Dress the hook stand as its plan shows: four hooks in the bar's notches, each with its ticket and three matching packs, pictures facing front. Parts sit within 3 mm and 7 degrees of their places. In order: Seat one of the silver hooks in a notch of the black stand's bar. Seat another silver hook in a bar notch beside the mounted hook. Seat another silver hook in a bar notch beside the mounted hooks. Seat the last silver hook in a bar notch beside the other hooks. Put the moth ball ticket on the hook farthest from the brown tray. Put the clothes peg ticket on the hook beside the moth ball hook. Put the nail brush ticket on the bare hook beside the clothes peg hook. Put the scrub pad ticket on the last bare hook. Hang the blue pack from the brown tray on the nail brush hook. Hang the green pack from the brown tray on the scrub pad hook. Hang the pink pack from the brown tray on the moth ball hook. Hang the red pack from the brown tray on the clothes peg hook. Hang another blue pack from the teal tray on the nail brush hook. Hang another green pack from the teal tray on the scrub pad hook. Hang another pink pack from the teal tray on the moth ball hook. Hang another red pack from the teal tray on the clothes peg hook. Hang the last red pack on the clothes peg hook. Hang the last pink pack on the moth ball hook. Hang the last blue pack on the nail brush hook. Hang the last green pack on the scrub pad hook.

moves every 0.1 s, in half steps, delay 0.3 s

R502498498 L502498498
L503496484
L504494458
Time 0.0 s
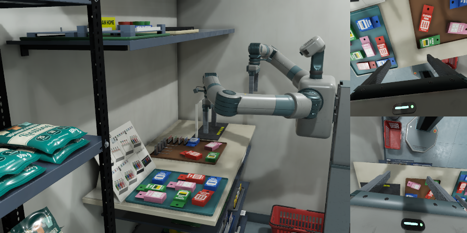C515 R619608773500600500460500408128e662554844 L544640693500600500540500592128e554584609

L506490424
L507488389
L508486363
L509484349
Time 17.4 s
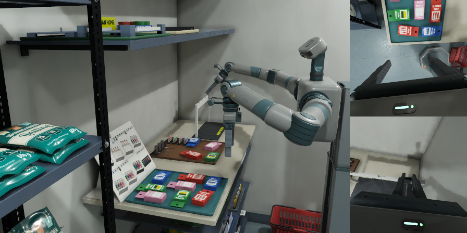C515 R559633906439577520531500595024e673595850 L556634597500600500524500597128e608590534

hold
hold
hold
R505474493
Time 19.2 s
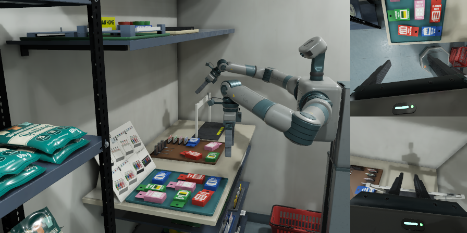C515 R535623860436574522532500595038e662591848 L556634597500600500524500597128e608590534

R416516354501500506500
R416520354501500506500
R416526356501500506500
R417534358503500507500
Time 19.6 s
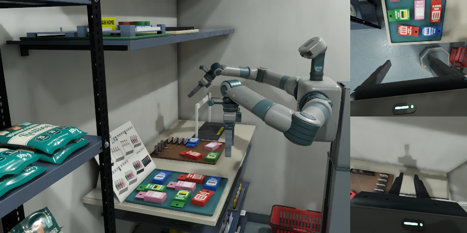C515 R520626834433571523532500595038e643590841 L556634596500600500524500597128e608591534

R419540360503500507500e388520426
R420550363503500507500e393524421
R424560365501500506500e396530415
R425572370501500506500e403542410
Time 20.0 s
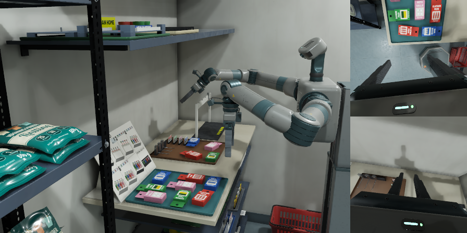C515 R505630811431569524532500595038e626593831 L555634596500600500524500597128e608591534

R428582374502500509500e410552407
R433594383e416560405
R439608393503500507500e427568405
R448616409e440570411
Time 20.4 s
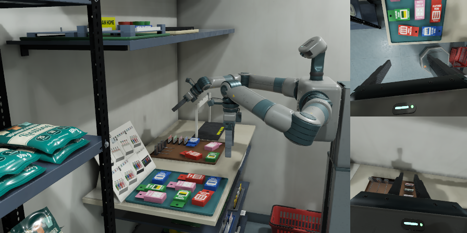C515 R494639791430567524533500594038e613596821 L556634596500600500524500597128e608590534

R457618425501500504500
R472606446
R482586464
R494552480
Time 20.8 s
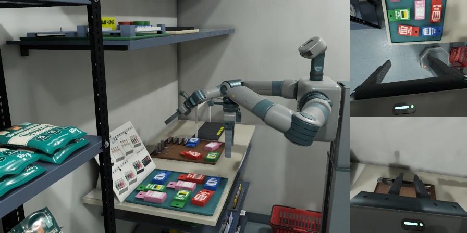C515 R482658772428564526533500594038e599609803 L555634596500600500524500597128e608590534

R500526492
hold
hold
hold
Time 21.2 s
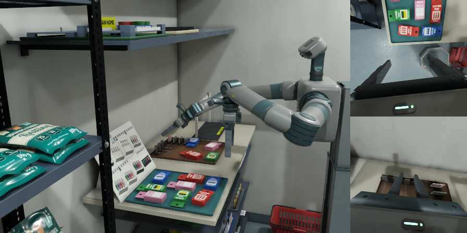C515 R479671765427563526533499594038e597616797 L555634596500600500524500597128e608590534

R502498502
R497506506
R490520508
R486532511
R484538511
